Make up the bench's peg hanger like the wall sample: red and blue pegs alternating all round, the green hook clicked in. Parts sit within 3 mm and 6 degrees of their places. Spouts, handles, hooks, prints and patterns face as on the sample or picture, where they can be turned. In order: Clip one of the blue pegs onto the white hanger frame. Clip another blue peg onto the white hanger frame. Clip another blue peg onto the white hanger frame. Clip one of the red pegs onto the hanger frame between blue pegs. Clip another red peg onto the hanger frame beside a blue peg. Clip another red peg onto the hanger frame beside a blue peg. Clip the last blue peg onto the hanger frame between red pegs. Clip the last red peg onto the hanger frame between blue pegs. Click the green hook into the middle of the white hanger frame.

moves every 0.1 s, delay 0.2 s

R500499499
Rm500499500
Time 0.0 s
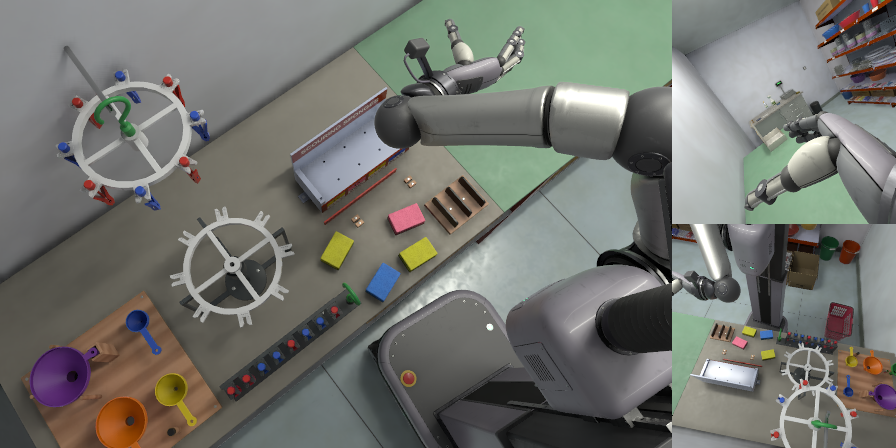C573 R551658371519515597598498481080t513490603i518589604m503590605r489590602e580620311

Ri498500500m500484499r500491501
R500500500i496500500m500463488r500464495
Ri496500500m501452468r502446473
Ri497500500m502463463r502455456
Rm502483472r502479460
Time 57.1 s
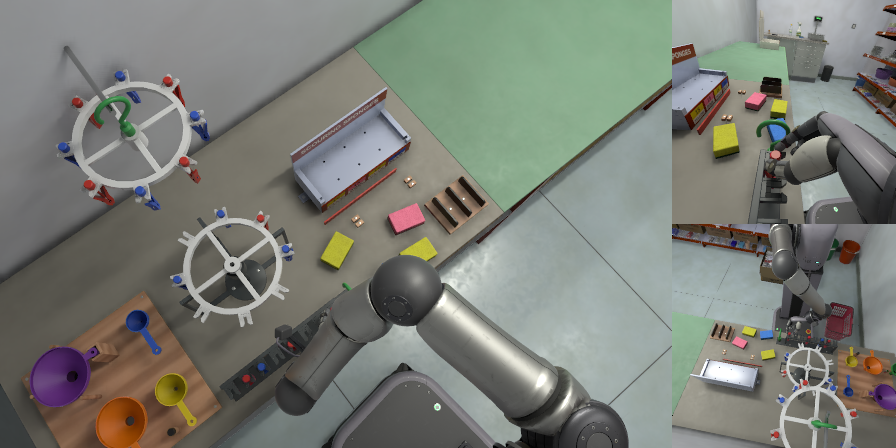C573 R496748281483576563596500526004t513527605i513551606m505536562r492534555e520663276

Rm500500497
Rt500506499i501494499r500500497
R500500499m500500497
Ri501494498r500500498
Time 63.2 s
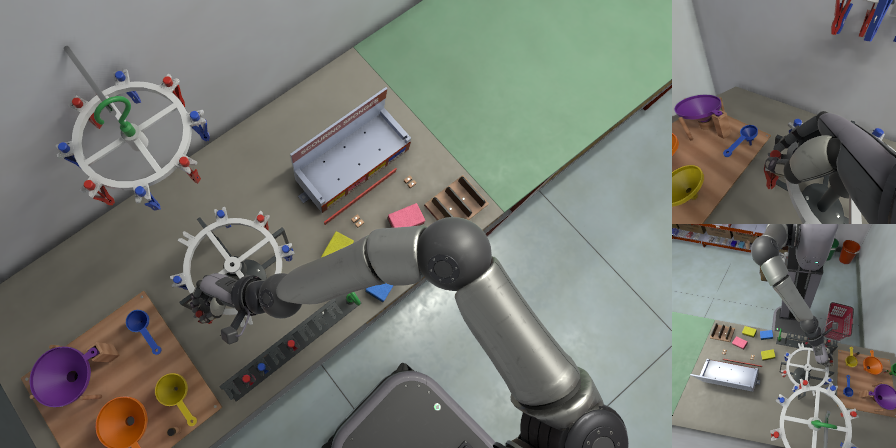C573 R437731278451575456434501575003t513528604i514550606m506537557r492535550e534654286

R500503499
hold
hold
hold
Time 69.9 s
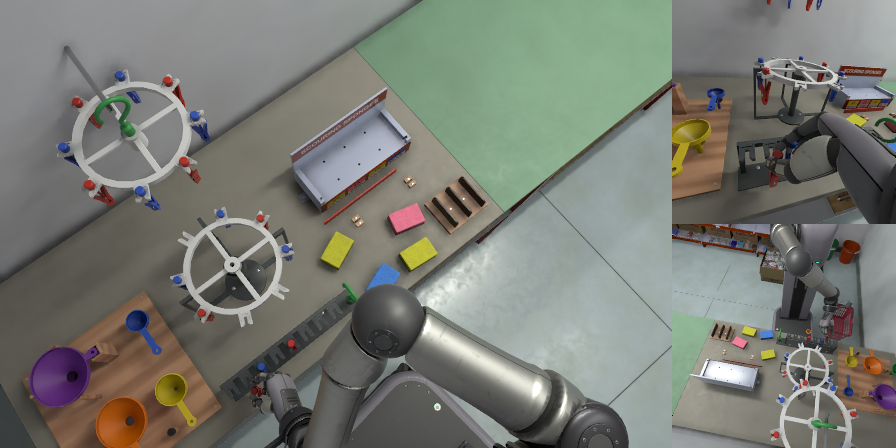C573 R461743243436577499498500600003t513529604i513552605m506537557r492535551e515658267

R502455505500491500500
R505464512500491500500
R511477525500491500500
R517488538500491500500
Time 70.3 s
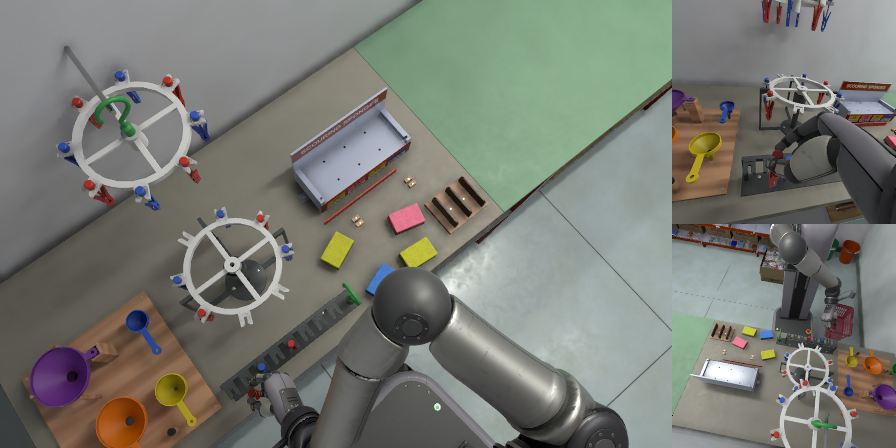C573 R461728244436577493488500599003t513529604i513552605m506537557r492535551e523646272

R523495550500490500500
R527499557500489500500
R529500560500489500500
R529501560500489500500
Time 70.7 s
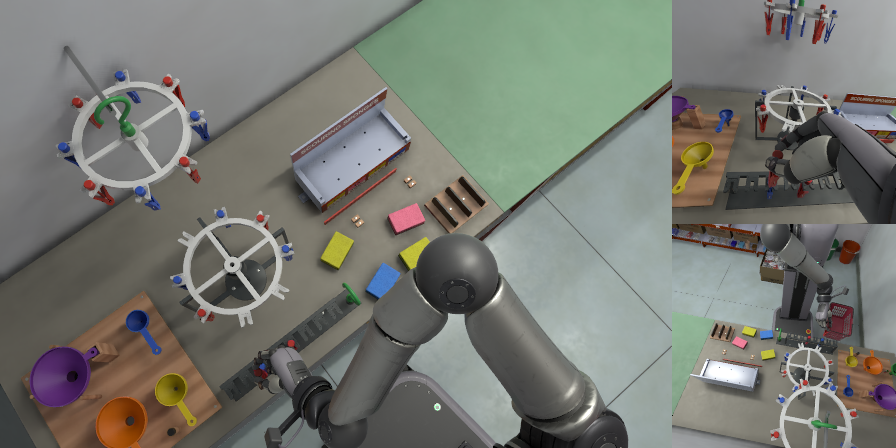C573 R467724257437577486477500597003t513529604i513552605m506537557r492535551e539641283

R527501554500490500500
R523501546500491500500
R517500534500494500500
R511500523501496500500
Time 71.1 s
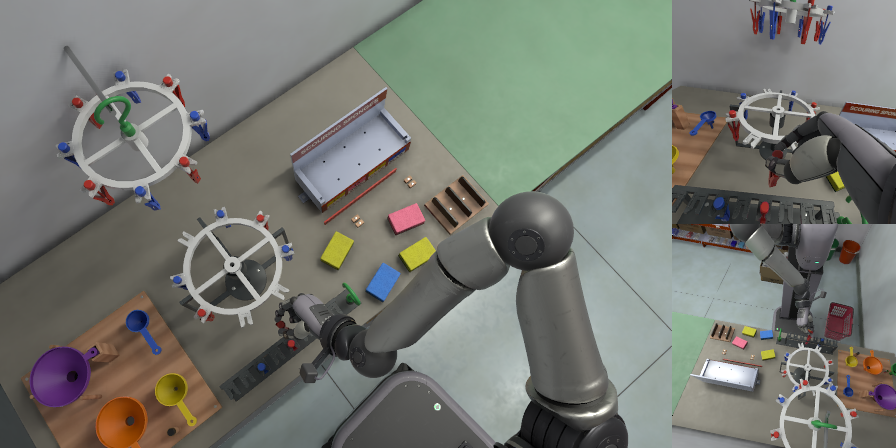C573 R476724276439576478465500594003t513529604i513552605m506537557r492535551e560641292

R506500512
R502499505
hold
R499499500500500500500
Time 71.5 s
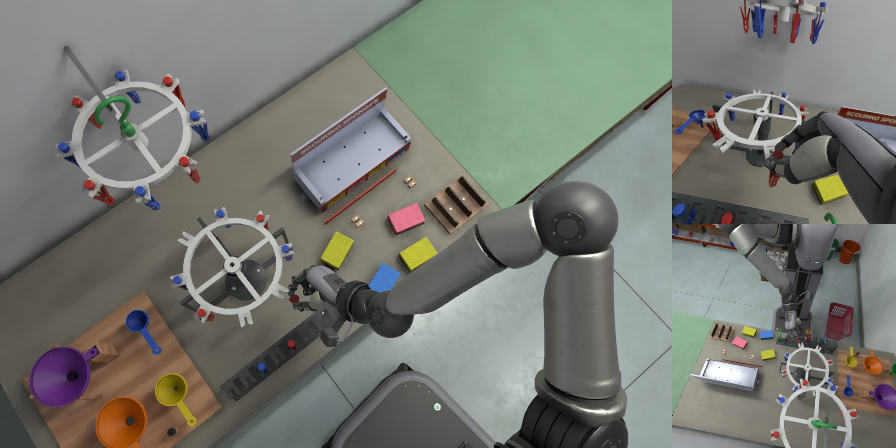C573 R480724284441576475461499592003t513529604i513552605m506537557r492535551e567642293

hold
hold
hold
R499506497
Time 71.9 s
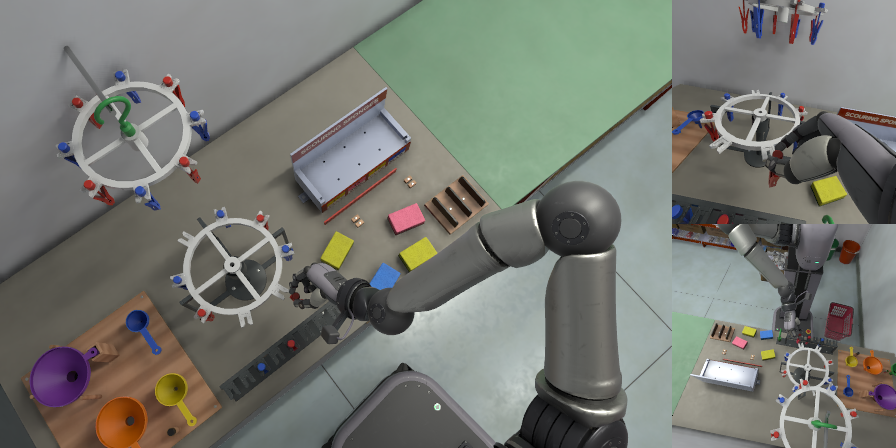C573 R480724284441576475461499592003t513529604i513552605m506537557r492535551e567642293

R498512496e495512506
R497516497
R496515499
R492511502
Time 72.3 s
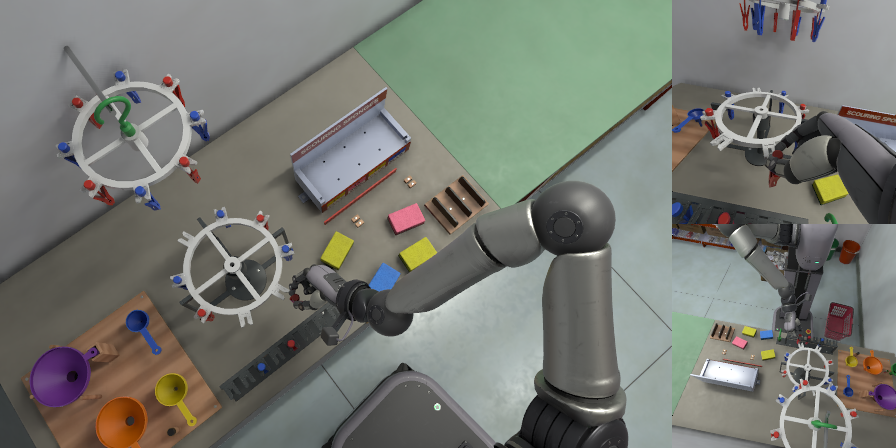C573 R479727284441576475461499592003t513529604i513552605m506537557r492535551e566645295

R488507505500501500500
R485504507
R485502507
R487501506
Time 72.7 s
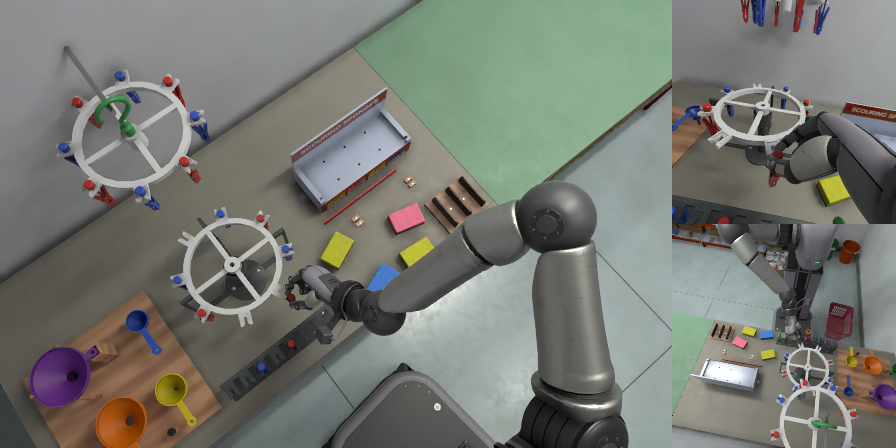C573 R476730285440576475461500592003t513529604i513552605m506537557r492535551e562647295

R489500506
R492500504
R495501502
R498502500
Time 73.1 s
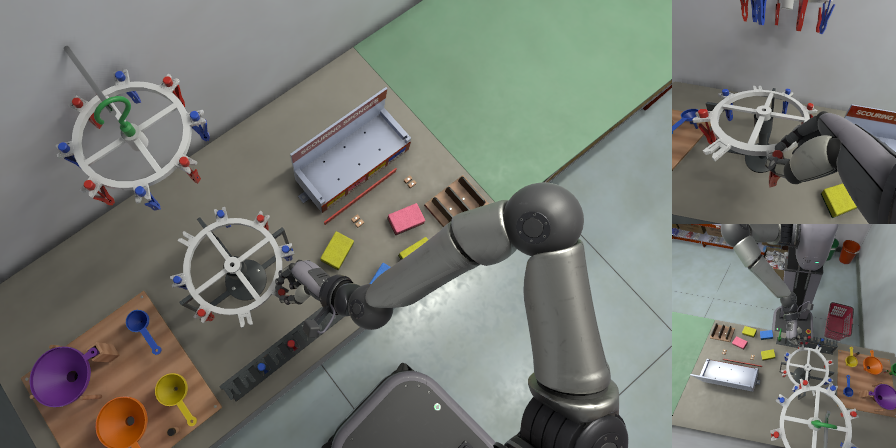C573 R472731287440576475462500592003t513529604i513552605m506537557r492535551e559648295

R499504499
hold
hold
hold
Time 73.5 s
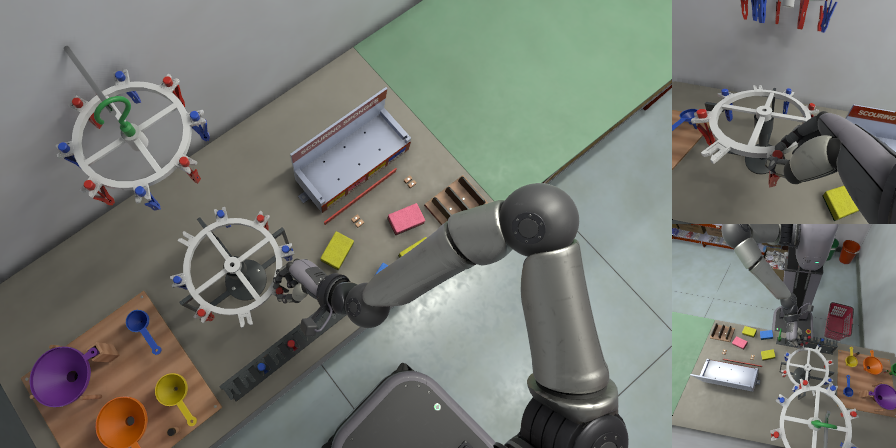C573 R472732288440576475462500592003t513529604i513552605m506537557r492535551e558649295

hold
Rt500501500i500499500
Rt500499500i500499500
Rt500498500i500502500
Rt500497500i500503500
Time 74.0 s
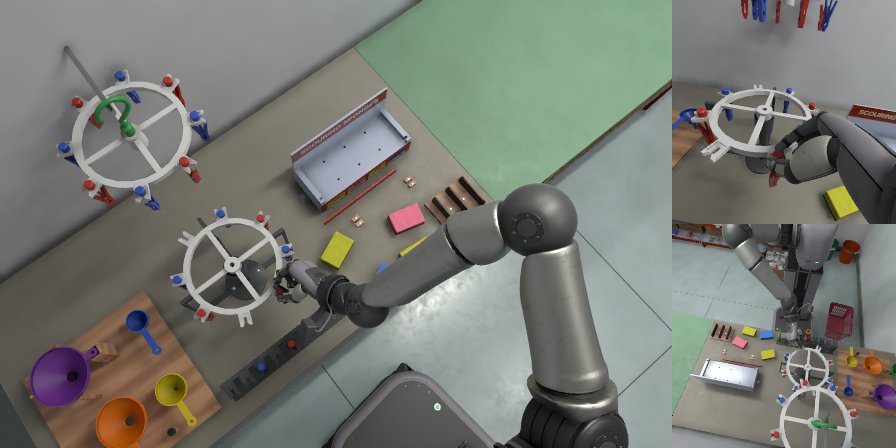C573 R472732288440576475462500592003t513529604i513552605m506537557r492535551e558649295

Rt500497500i500504500
Rt500497500
hold
Rt500498500m500500502r500499502
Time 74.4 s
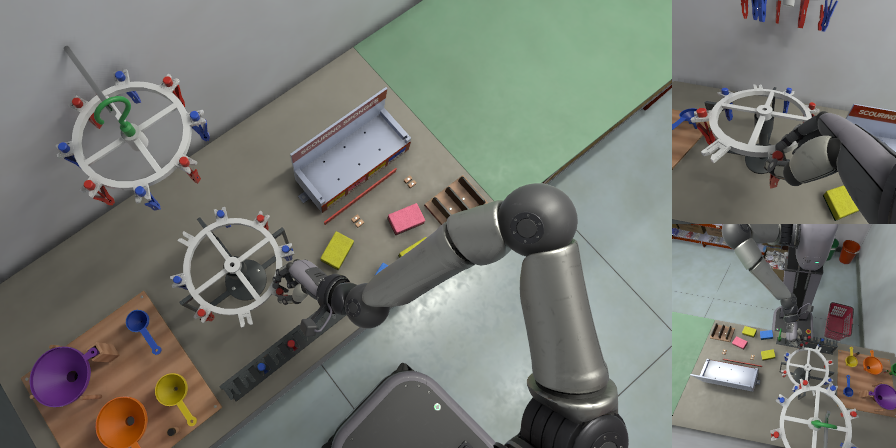C573 R472732288440576475462500592008t513525604i513555605m506537557r492535551e558649295

R500495499t500498500r500499503
R500488499i500501500r500499504
R499483496t500498500m499500502
R498481490500502500500r500500502
R495484479500505500500m500500502
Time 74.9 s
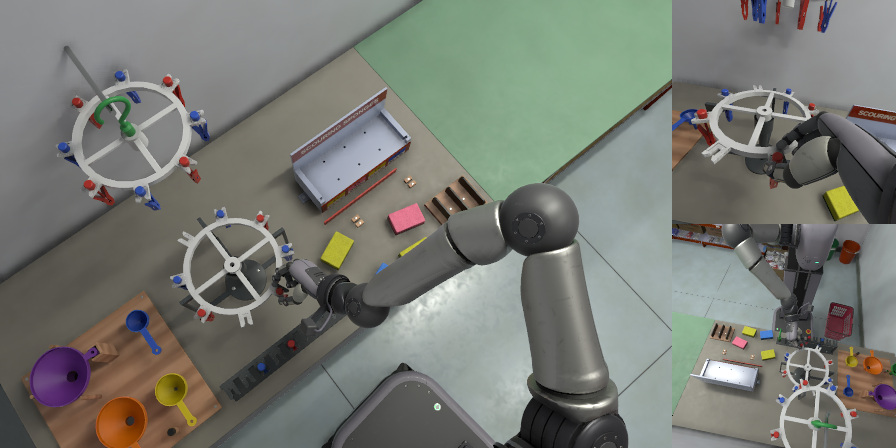C573 R472730288440576475462500592011t513523604i513556605m506537559r492534554e559647294

R492490467500510500500m500500502
R490500456500513499500
R488512449500516499500
R488523448500517500500m500500501
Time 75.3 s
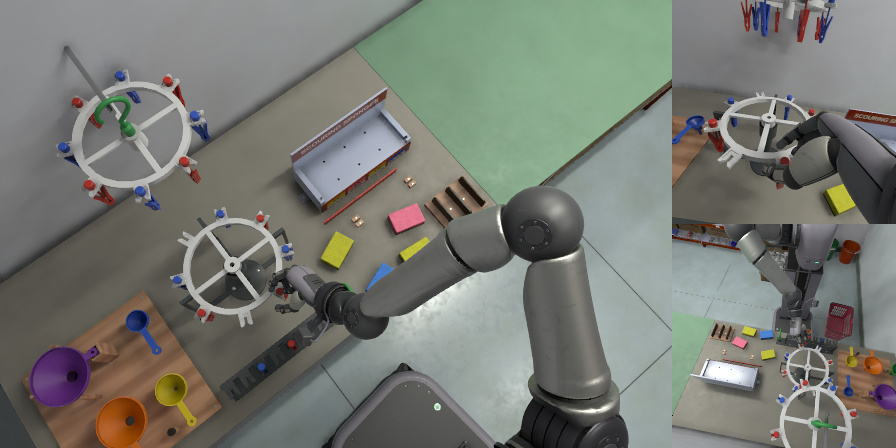C573 R470725281439576479468500595012t513522604i513557605m505537561r492534555e552643290

R489532448500517500500
R490535453500516500500
R491533460500514500500
R492530471500511500500
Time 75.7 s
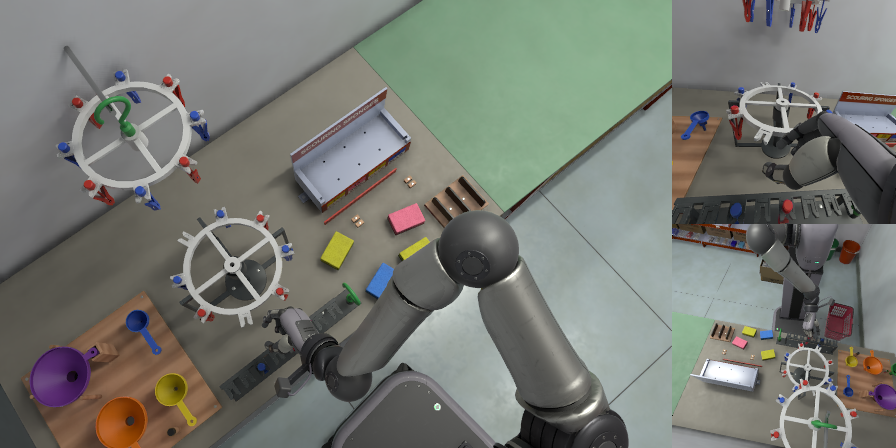C573 R466733265436577491487500599012t513522604i513557605m505537562r492534555e531650282

R493527481
R495524490500503500500
R496520496
R497514499
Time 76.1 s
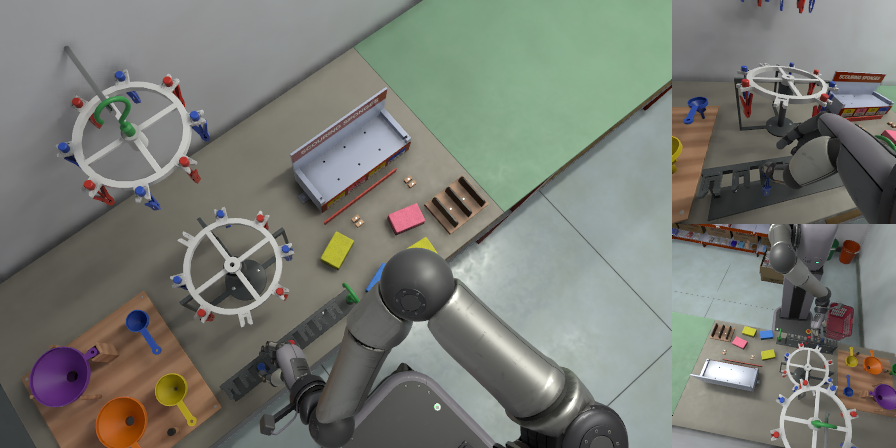C573 R464743255436577499499500600012t513522604i513557605m505537562r492534555e520660276

R498508499
hold
hold
hold
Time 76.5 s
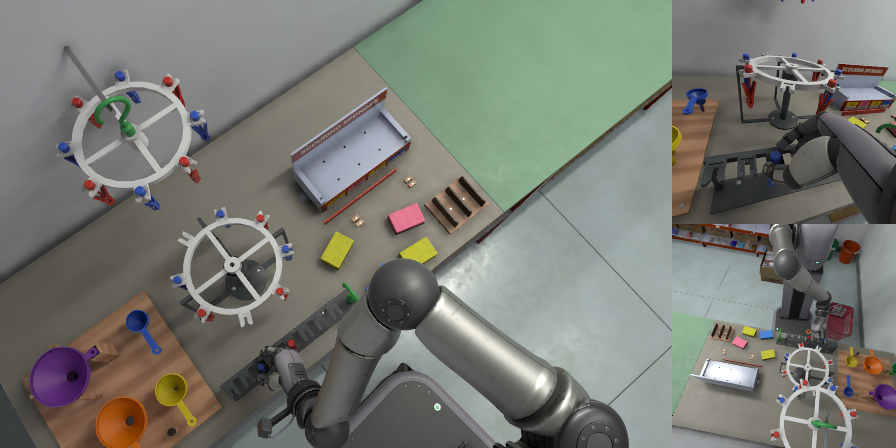C573 R463748255436577499499500600012t513522604i513557605m505537562r492534555e519663275

hold
hold
hold
R500499501
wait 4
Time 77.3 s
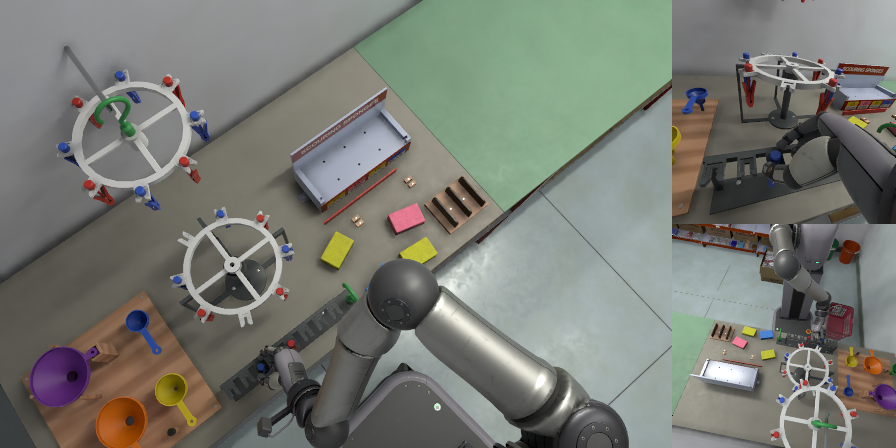C573 R463748255436577499499500600012t513522604i513557605m505537562r492534555e519663275

Rt500504500i500493500
Ri500491500
Ri500496500
Rt500503500i500501500
Rt500503501
hold
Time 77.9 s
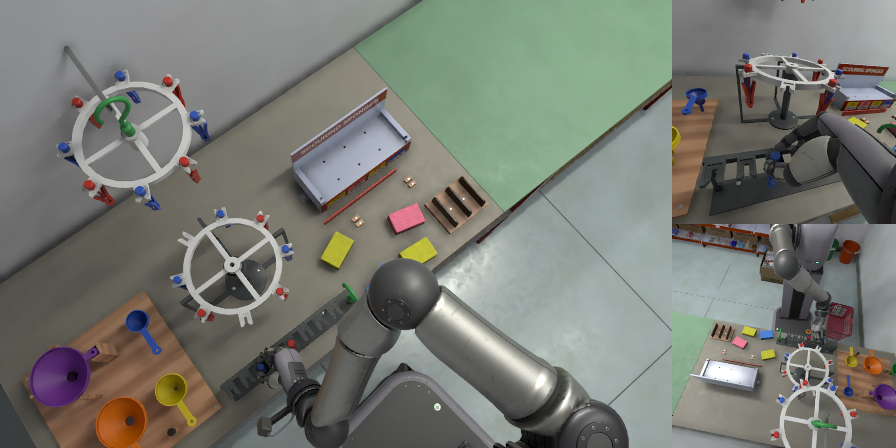C573 R463748255436577499499500600006t513525604i513551605m505537562r492534555e519663275

Rt500504500
Rt499504499i500495499m500500499
Rt500505498i501493498m500500497r500500498
Rt500503499i501494499
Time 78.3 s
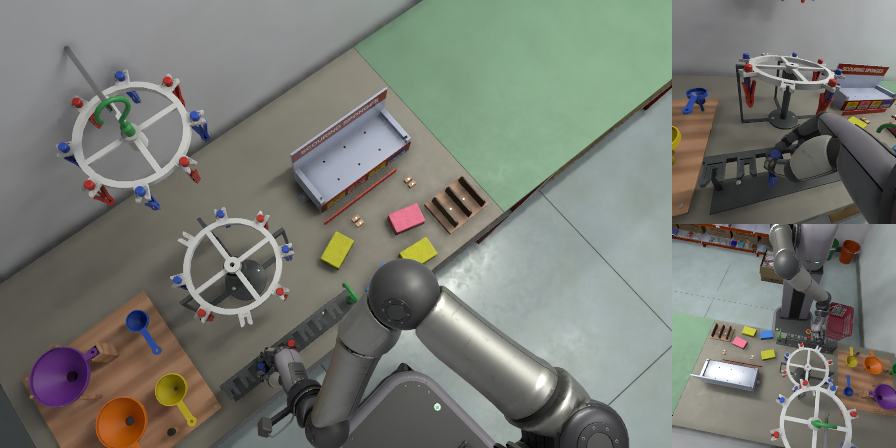C573 R463748255436577499499500600004t514528605i513554605m505537562r492534555e519663275

Rm500500497r500500497
Rm500500498
Rm500500498r500500498
hold
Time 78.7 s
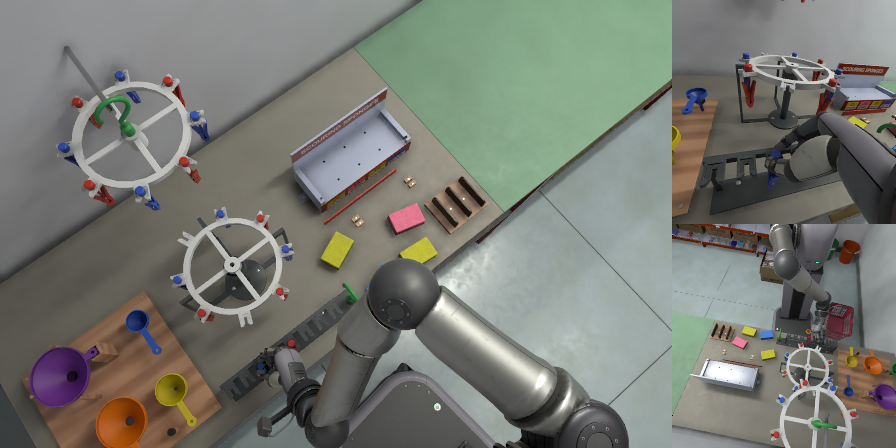C573 R463748255436577499499500600003t514528604i513551605m505537559r492534553e519663275

hold
R500497499
R501495498
R505494493
R510494487
R513494482501501500500
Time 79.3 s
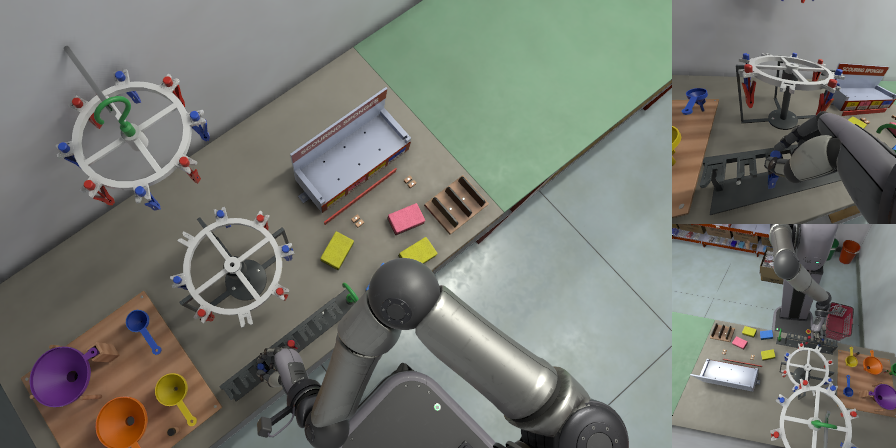C573 R463747255436577499499500600003t514528605i514551605m505537558r492534551e519662275

R513491481501502500500
R510481485500505500500
R506469491500508500500e504487500
R502456495500511501500
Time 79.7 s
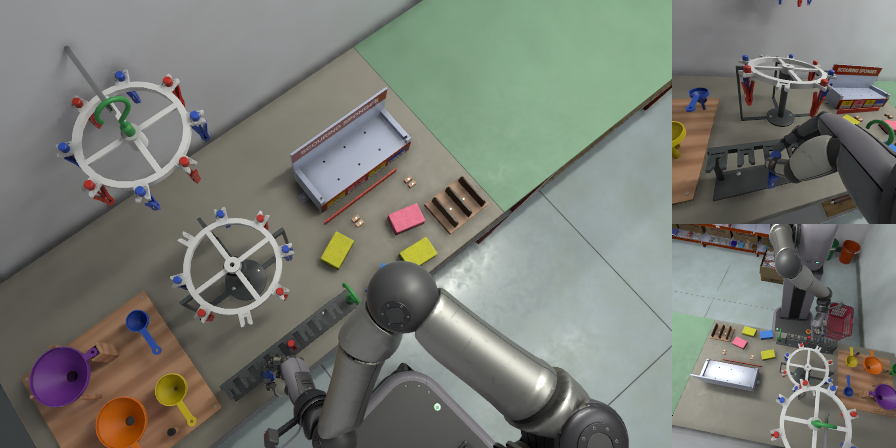C573 R467745250436577500500500600003t514528605i514551605m505537558r492534551e518661273

R500451498500512500500
R498455502500512500500
R495464509500512500500
R490477521500512500500
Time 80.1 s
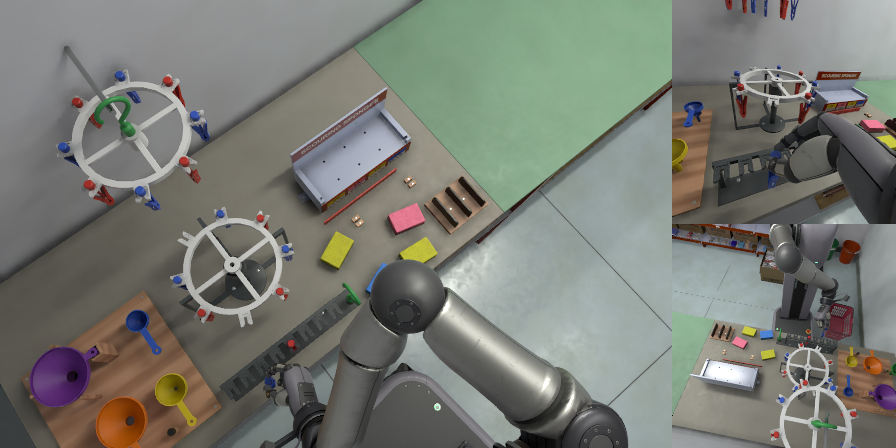C573 R468731248436577508512500599003t513528605i514551605m505537558r492534551e520655274

R485488532500513500500
R482496538500512500500
R482500539500511500500t501505498i500497499r500501499
R485500532500509501500
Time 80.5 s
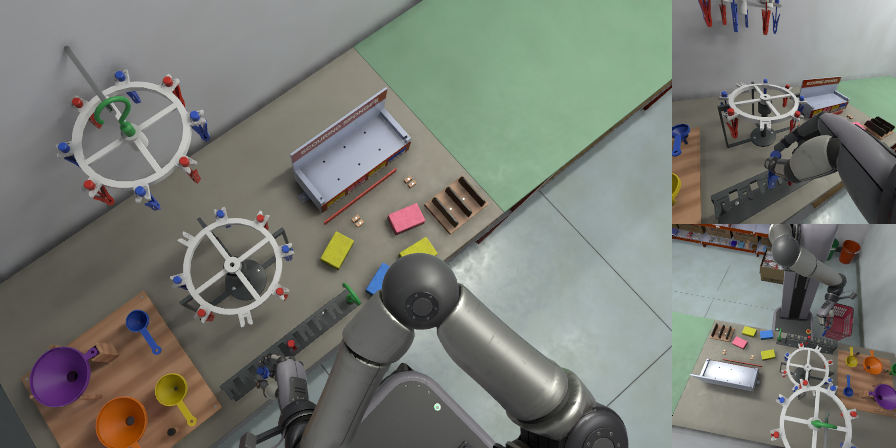C573 R464724256438577517526500597003t513528605i514551605m505537558r492534551e523652276

R489500523501507500500
R494500512
Rt500503500
hold
